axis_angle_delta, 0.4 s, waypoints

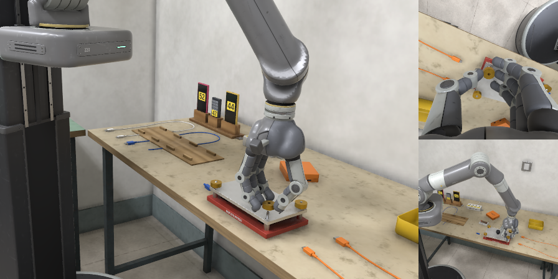R 632 -12 85, 0 0 -100, -99 15 0, 23, tips 0 -22 175, 30 16 177, 0 24 178, -30 16 177. Base. Camera 874 -800 458, -42 86 -30, 89 46 5

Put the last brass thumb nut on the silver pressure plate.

position: 0.0 0.0 -0.7; rotation: -0.02 0.01 1.00 0.5; gripper: 0.8; thumb: 0.0 0.4 -0.2; index: 0.0 0.0 0.0; middle: 0.0 -0.7 -0.2; ring: 0.0 0.0 0.0
base: 0.0 0.0 0.0
